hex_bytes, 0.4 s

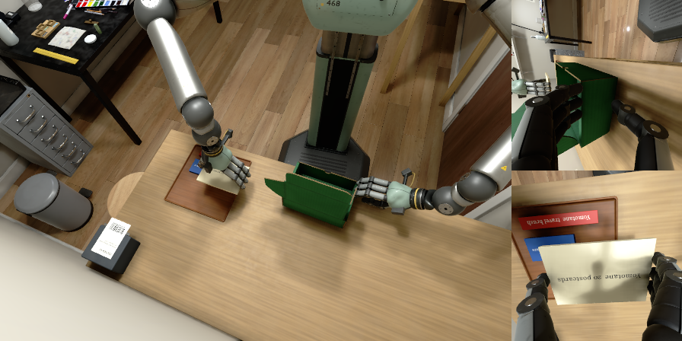R -192 857 461, -1 100 0, 92 2 -38, 126, tips 0 -79 142, 23 83 141, 0 83 141, -23 83 141. L 256 892 378, -76 55 35, 50 83 -24, 43, tips 0 31 145, 23 -29 147, 0 -29 147, -23 -29 147. Base. Camera 1774, -8 88 47, 100 9 0

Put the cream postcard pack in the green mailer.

B5CB2B75B7F27E8834000800800800800800800800800800800800800800800800800800800C73800800800800800800800800800800800800800800800
